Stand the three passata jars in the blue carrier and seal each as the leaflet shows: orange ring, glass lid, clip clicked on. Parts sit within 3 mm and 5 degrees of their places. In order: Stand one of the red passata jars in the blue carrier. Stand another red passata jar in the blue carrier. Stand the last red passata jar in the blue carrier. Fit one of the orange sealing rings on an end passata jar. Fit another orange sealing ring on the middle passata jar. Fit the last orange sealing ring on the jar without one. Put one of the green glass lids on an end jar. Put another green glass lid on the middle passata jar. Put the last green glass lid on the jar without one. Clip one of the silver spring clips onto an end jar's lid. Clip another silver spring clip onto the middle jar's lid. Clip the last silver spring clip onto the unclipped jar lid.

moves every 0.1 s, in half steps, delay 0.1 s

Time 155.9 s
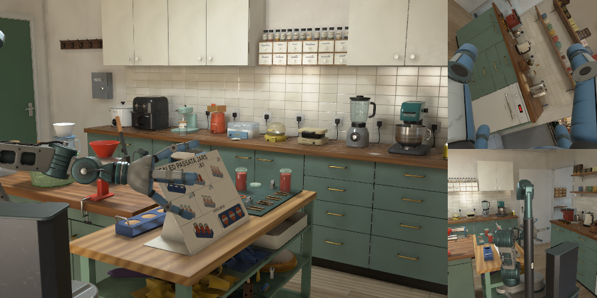C509 R476564543599510506509469405160t500407658i593500658m500593658r407500658e348541513

hold
R500494500
R500480500e500482500
R500464500e500464500
R502454500e500456500
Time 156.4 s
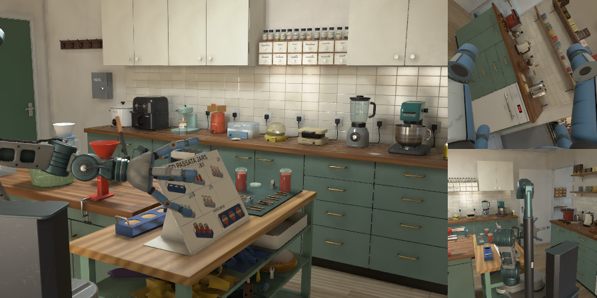C509 R476561543599510506509469405160t500407658i593500658m500593658r407500658e348540513

R500452500e498458500
R500454500e500458500
R500466500e502456500
Re503472503
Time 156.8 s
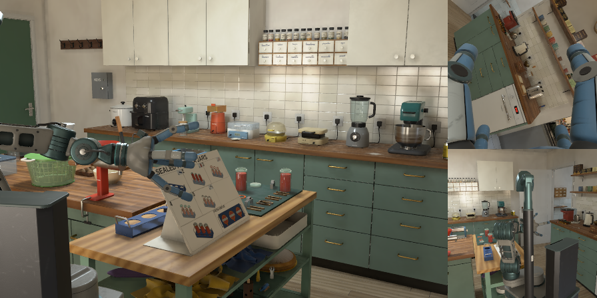C509 R476551543599510506509469405160t500407658i593500658m500593658r407500658e348530512

hold
hold
R500498500
hold
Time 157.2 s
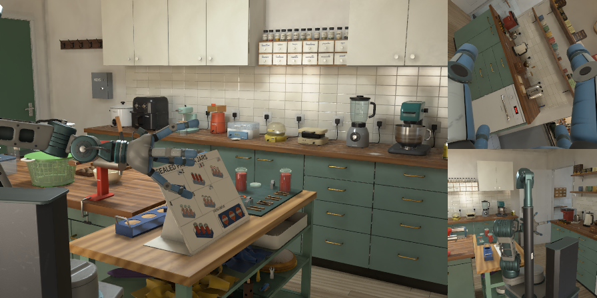C509 R476550543599510506509469405160t500407658i593500658m500593658r407500658e348527513

hold
B497500495
B492500484
B487500471
B481501460
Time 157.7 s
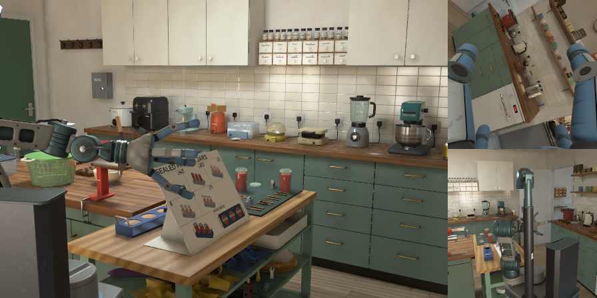C509 R477550541599510504507469405160t500407658i593500658m500593658r407500658e348527512

R502500498 B476501450
B472502442
B469502435
B466502431
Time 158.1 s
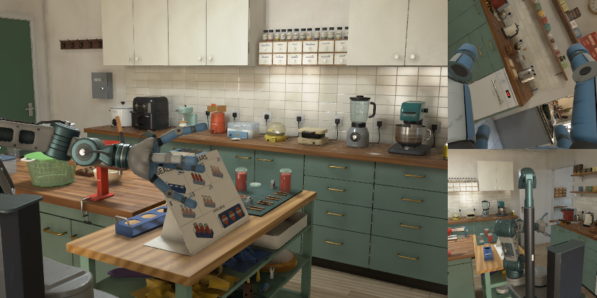C509 R482550519599510489493469405160t500407658i593500658m500593658r407500658e350527511

B464502428
B463503425
B463503425
B465502430
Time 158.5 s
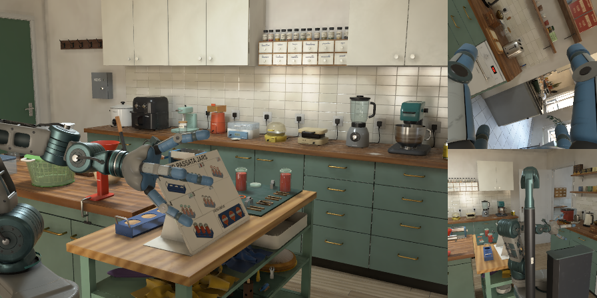C509 R482550485594510468472469409160t500407658i593500658m500593658r407500658e352527507

B467502435
B470502439
B474502447
B479501458
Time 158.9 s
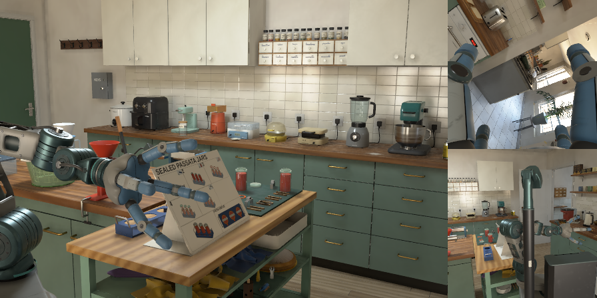C509 R475550455585510449454469417160t500407658i593500658m500593658r407500658e352527503

B484501469
R500500502 B490501479
B496501489
R502500502 B502501493
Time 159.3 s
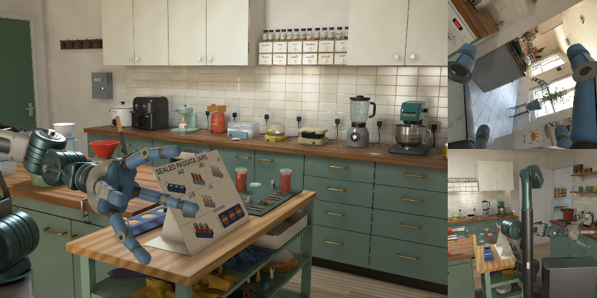C509 R469550441579510440445469422160t500407658i593500658m500593658r407500658e352527501

B510500486
B518500473
B526500460
B533499449
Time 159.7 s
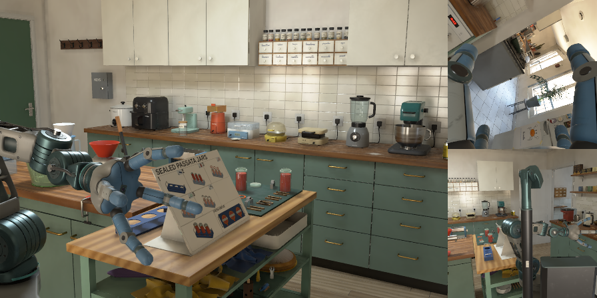C509 R472550440577510437442469424160t500407658i593500658m500593658r407500658e357527505

B539498439
R502500498 B544497433
B548497428
B551496424
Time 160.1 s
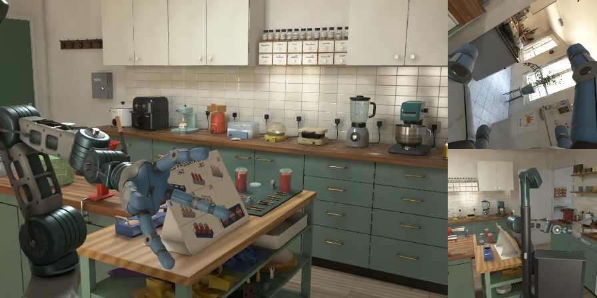C509 R483550435565510425430469435160t500407658i593500658m500593658r407500658e381527518

B553496421
B554496422
B553496425
B550496427
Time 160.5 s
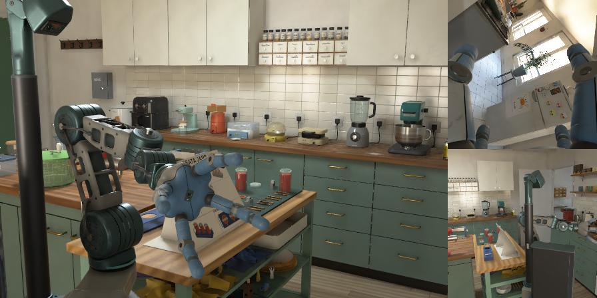C509 R496550424546510412417469453160t500407658i593500658m500593658r407500658e416527530

B547496433
B542497441
B537497450
R498500500 B530498459
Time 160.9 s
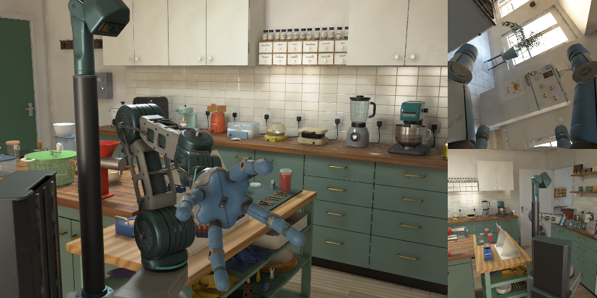C509 R506550413526510404409469472160t500407658i593500658m500593658r407500658e450527532

B522498470
B515499482
B507499492
R500500502
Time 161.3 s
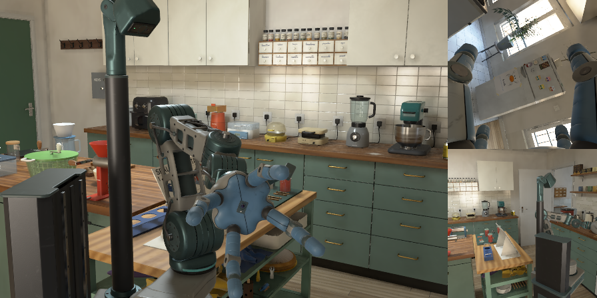C509 R510550406516510402407469482160t500407658i593500658m500593658r407500658e467527531

hold
hold
hold
hold
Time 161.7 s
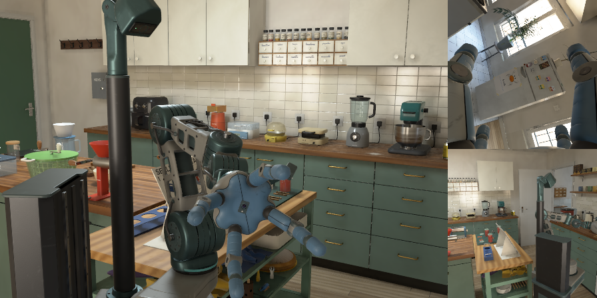C509 R510550407516510402407469482160t500407658i593500658m500593658r407500658e467527531

B500500500
B502500503
B507500508
B514500515
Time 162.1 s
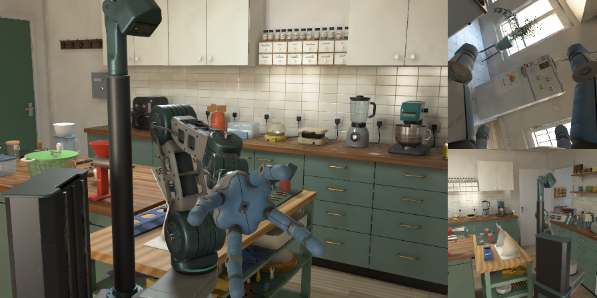C509 R510550407516510402407469481160t500407658i593500658m500593658r407500658e467527531

B520500523
B526501530
B531501537
B536502542
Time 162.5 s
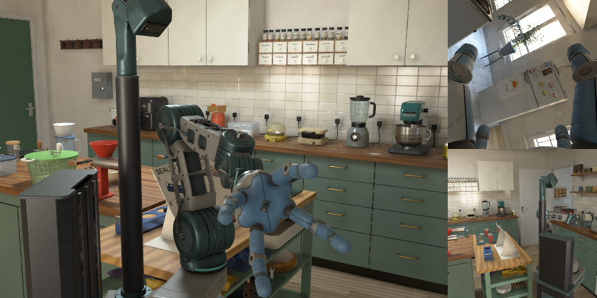C509 R522550410522510403408469476160t500407658i593500658m500593658r407500658e472527532

R502500500 B542502547
B547503551
B552503555
B556504559
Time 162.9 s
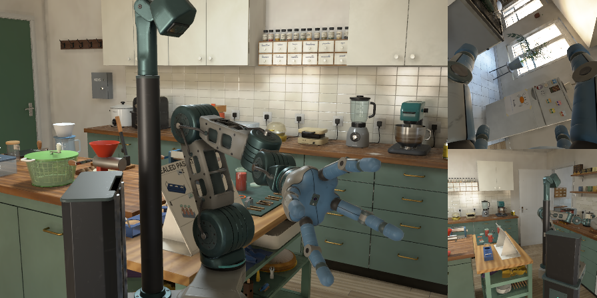C509 R544550418533510406411469466160t500407658i593500658m500593658r407500658e482527534

B559504562
R502500502 B562504564
B565505566
B568505570
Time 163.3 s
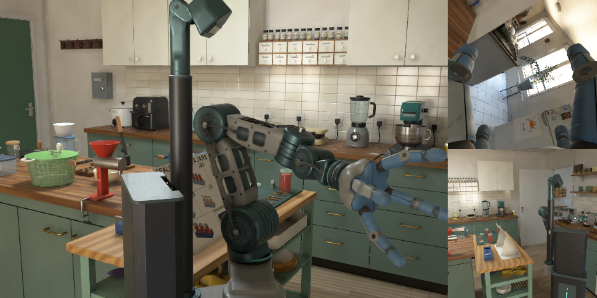C509 R583550441552510415420469448160t500407658i593500658m500593658r407500658e496527540

B569505570
B570505570
B571506572
B572506572
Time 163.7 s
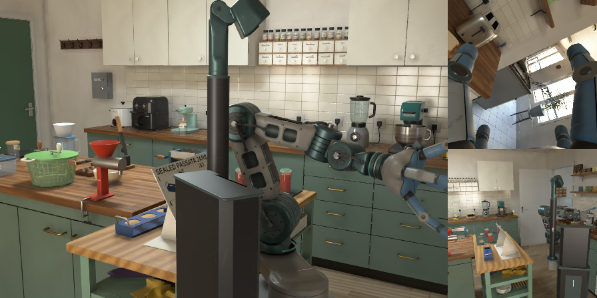C509 R618550473569510429434469431160t500407658i593500658m500593658r407500658e511527550

B572505570
B570505569
B568505570
B567505568
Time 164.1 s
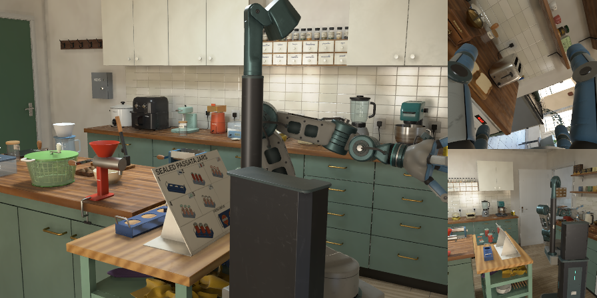C509 R645550513584510446451469418160t500407658i593500658m500593658r407500658e524527564

B565505565
B562505562
B558504557
B554504553
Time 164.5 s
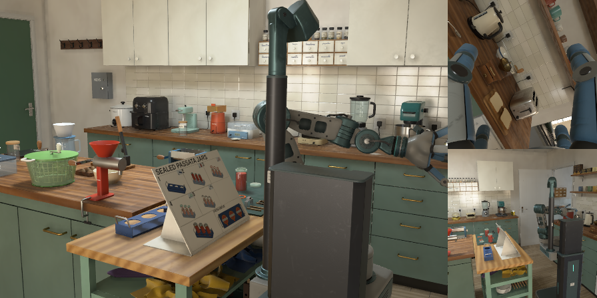C509 R662550555593510465470469410160t500407658i593500658m500593658r407500658e532527579

B550503550
B546503544
B541502539
R500500498 B535502534
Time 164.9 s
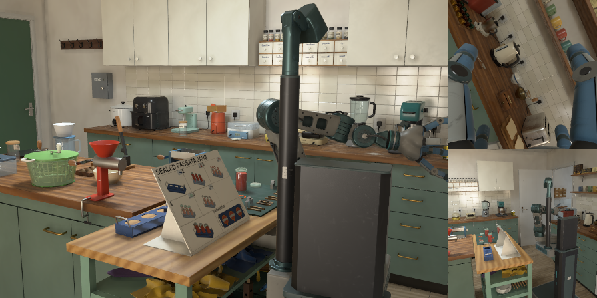C509 R668550585597510479483469406160t500407658i593500658m500593658r407500658e536527592

B530502528
B524501521
B518501513
B512501509
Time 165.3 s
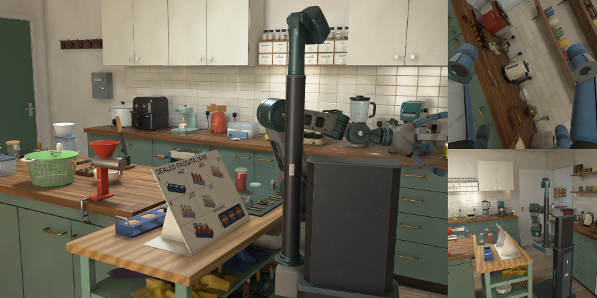C509 R669550611599510491495469405160t500407658i593500658m500593658r407500658e538527600

B506501505
R500500498
hold
hold
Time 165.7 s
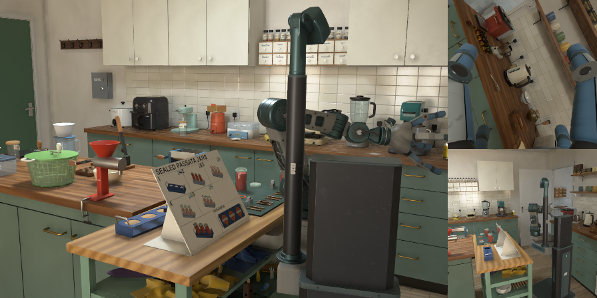C509 R670550615599510492496469405160t500407658i593500658m500593658r407500658e538527602

hold
R496502507499500506500 B500500500
R490504516499498512500
R483506531499496524500
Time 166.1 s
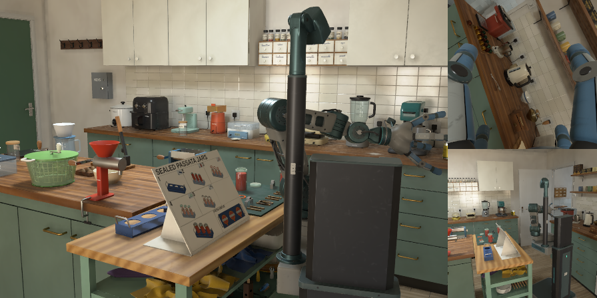C509 R669551615599512492496469405160t500407658i593500658m500593658r407500658e538527602

R474508546499494535500
R467510558497494542500
R463514566496492548500t500506500i494500500m500494500r506500500
R462516572497488551500t500512500i488500500m500488500r512500500
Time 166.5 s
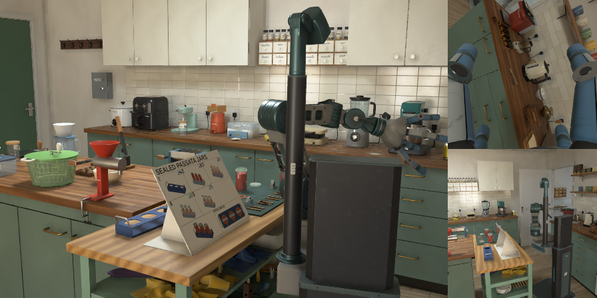C509 R664553624594534496507468405160t500407658i593500658m500593658r407500658e540528597

R460516573497486551500t500512500
R459518575498486549500t500511499i489500499m500489499r511500499
R459520577498484547500t500511500i489500500m500489500r511500500
R459522579499482545500t500511500i489500500m500489500r511500500
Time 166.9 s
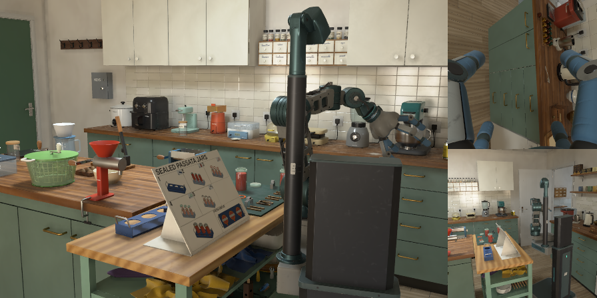C509 R655557640576565503527473408142t500420658i581500658m500581658r419500658e550525600

R456522581499482543500t500512500i488500500m500488500r512500500
R456524583498480538500t500512500i489500500m500489500r511500500
R455528586498478536500t500512500i489500500m500489500r511500500
R452530590499478533500t500512500i488500500m500489500r512500500
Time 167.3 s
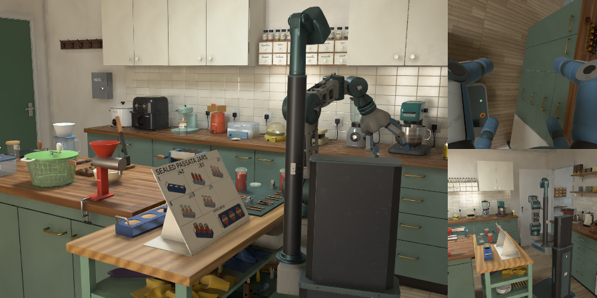C509 R644562658552585510546483413114t500435658i568500658m500568658r432500658e559522609

R450532592500476529500t500510500i488500500m500489500r512500500
R447532593501474525500t500505500i490500500m500490500r510500500
R447532595502474521500t500503500i495500500m500495500r505500500
R446534599503474517500i499500500m500499500r501500500
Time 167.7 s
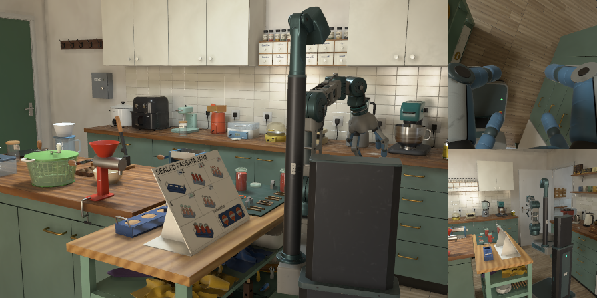C509 R633570677530594517563493423089t500447658i555500658m500556658r445500658e566522617

R444534600503472515500t500506499i493500499m500494499r507500499
R442534600504472511500t500501500i499500500m500499500r501500500
R443534602504474509500i499500500m500498500r501500500
R441534604506474509500e521514554
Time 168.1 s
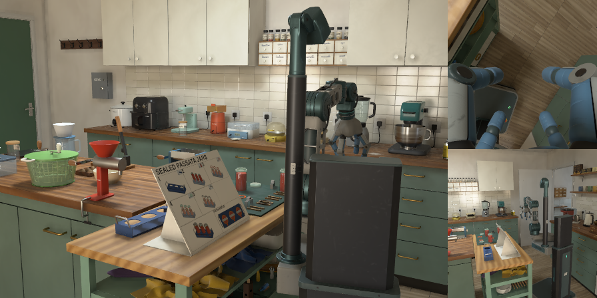C509 R622576696518596520575500434082t500450657i551500657m500552657r449500657e571522624

R443534604508474510500
R441532602510474510500
R443528604510474510500
R443526604512474513500
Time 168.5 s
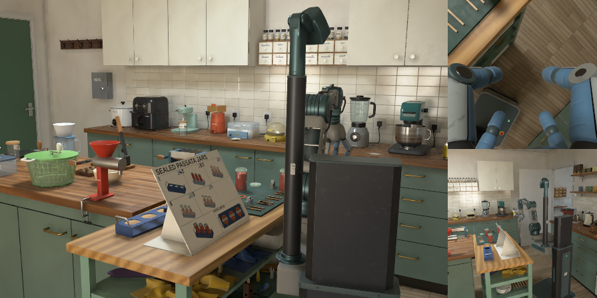C509 R608584720506596526587507452083t500449658i551500658m500551658r449500658e576526637

R441524602514476513500
R443522602515478515500
R443520602515478517500
R443520602517478518500
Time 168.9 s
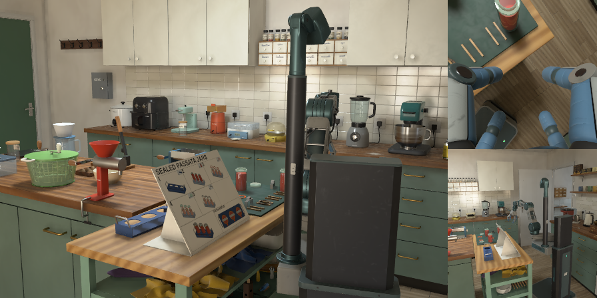C509 R595589742493594533593518469083t500449658i551500658m500551658r449500658e583531652

R443518602518480520500
R444518599520482521500
R449520595518484520500
R453520584517486518500
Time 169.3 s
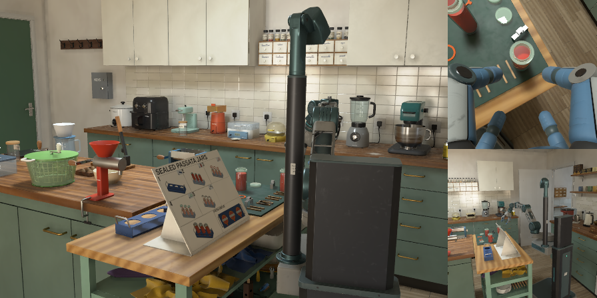C509 R583592764477588541594531485083t500449658i551500658m500551658r449500658e591539669

R461520569514490513500
R473518549510494510500
R483514533
R494508519
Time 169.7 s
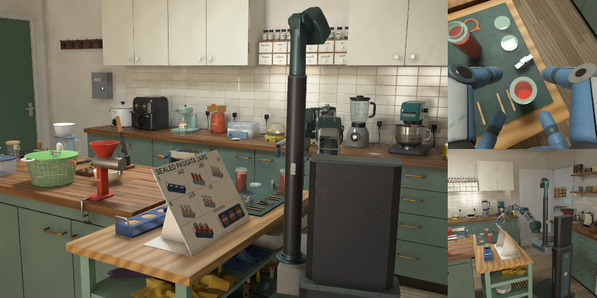C509 R574596779466582546592540496083t500449658i551500658m500551658r449500658e596549681

hold
hold
hold
hold
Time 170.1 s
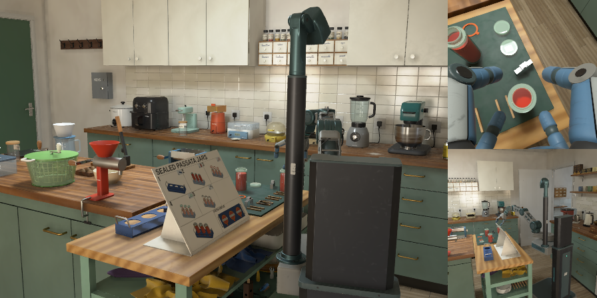C509 R573597781465581547591541496083t500449658i551500658m500551658r449500658e597552683

R500500500
R500506500
R500518502
R498538502e482508496
R498558502e477512495
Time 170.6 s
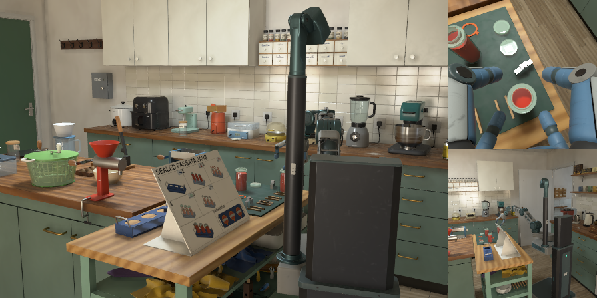C509 R573599781465581547591542496083t500449658i551500658m500551658r449500658e597552683

R498568500e478512495
R502566500
R502554500
R500538500
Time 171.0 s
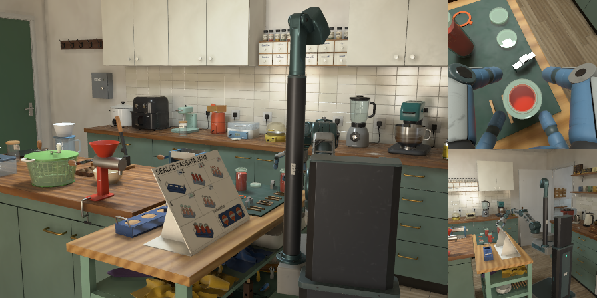C509 R572612781465581547591542496083t500449658i551500658m500551658r449500658e593554682

R498520500
hold
hold
hold
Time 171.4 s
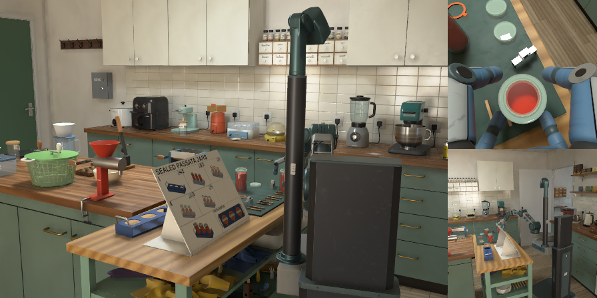C509 R572618781465581547591542496083t500449658i551500658m500551658r449500658e592555682

Rt500505500i495500500m500495500r505500500
hold
Rt500505500i495500500m500495500r505500500
Rt500505500i495500500m500495500r505500500
Rt500505500i495500500m500495500r505500500
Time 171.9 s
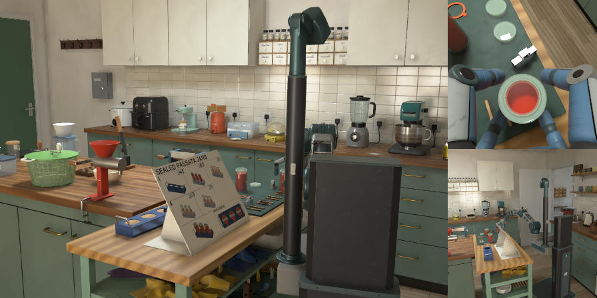C509 R572618781465581547591541496074t500454658i547500658m500547658r453500658e592555682

Rt500505500i495500500m500495500r505500500
Rt500505500i495500500m500495500r505500500
Rt500505500i495500500m500495500r505500500
Rt500505500i495500500m500495500r505500500
